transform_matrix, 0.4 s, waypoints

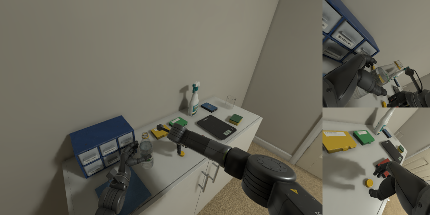R 618 -14 51, 0 0 -100, 91 -42 0, 45, tips 15 17 124, 24 77 126, 6 77 125, -10 40 66, -22 39 60. L 512 175 128, 77 -64 0, -64 -77 0, 88, tips 15 5 125, 21 -99 125, 4 -99 125, -12 -99 122, -27 -97 106. Camera 86 16 637, 84 13 -53, 16 -99 0
right matrix: 0.425 0.905 0.003 0.618 0.905 -0.425 -0.003 -0.014 -0.002 0.005 -1.000 0.051; gripper: 0.045; thumb: 0.015 0.017 0.124; index: 0.024 0.077 0.126; middle: 0.006 0.077 0.125; ring: -0.010 0.040 0.066; little: -0.022 0.039 0.060
left matrix: 0.002 -0.642 0.767 0.512 0.003 -0.767 -0.642 0.175 1.000 0.004 0.001 0.128; gripper: 0.088; thumb: 0.015 0.005 0.125; index: 0.021 -0.099 0.125; middle: 0.004 -0.099 0.125; ring: -0.012 -0.099 0.122; little: -0.027 -0.097 0.106

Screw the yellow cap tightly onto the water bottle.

right matrix: 0.416 0.909 -0.006 0.620 0.909 -0.416 -0.005 -0.015 -0.007 -0.003 -1.000 0.025; little: -0.021 0.039 0.060
left matrix: 0.004 -0.642 0.767 0.550 -0.005 -0.767 -0.641 0.144 1.000 -0.001 -0.006 0.123; gripper: 0.078; thumb: 0.015 0.000 0.125; index: 0.021 -0.092 0.125; middle: 0.004 -0.094 0.125; ring: -0.012 -0.092 0.122; little: -0.027 -0.094 0.108
